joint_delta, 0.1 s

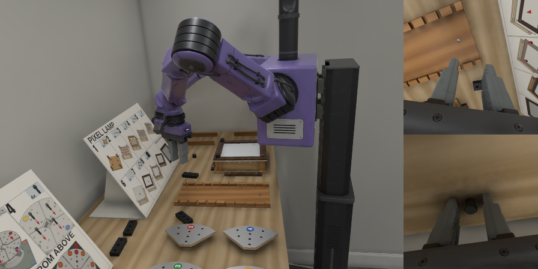R joints 107 -3 1 53 15 -47 4, 693 -204 17, 24 4 -97, -17 99 0, 34. L joints 150 48 27 132 -48 -70 -34, 380 220 129, 0 0 -100, 94 -34 0, 34. Torso joints 777. Base. Camera -39 1061 531, 35 -88 -33, -94 -34 -8

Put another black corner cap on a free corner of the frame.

R500500500499500498501466 B500500500
